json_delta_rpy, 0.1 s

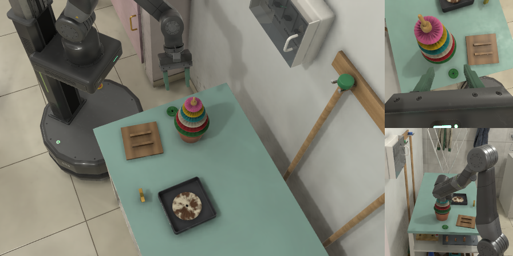R 527 -81 206, 29 -36 -89, -78 -62 0, 62. Base. Camera 887 -887 1454, -17 47 -87, 91 42 5

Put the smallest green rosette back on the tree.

{"arm": {"position": {"x": -4.2, "y": 0.9, "z": -21.1}}}
